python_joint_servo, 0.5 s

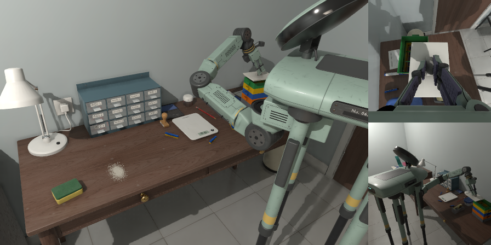R joints 11 98 64 87 69 82 20, 460 -540 262, -33 -50 -80, -83 56 0, 15. Torso joints 572. Base. Camera 22 849 770, 47 -71 -53, -82 -57 3
arm.servo_j([0.188, 1.707, 1.111, 1.515, 1.213, 1.435, 0.355])
arm.gripper.move(0.015)
torso.move(0.572)
base.move(0.000, 0.000, 0.000)

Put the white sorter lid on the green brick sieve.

arm.servo_j([0.342, 1.717, 1.171, 1.286, 1.247, 1.422, 0.447])
arm.gripper.move(0.007)
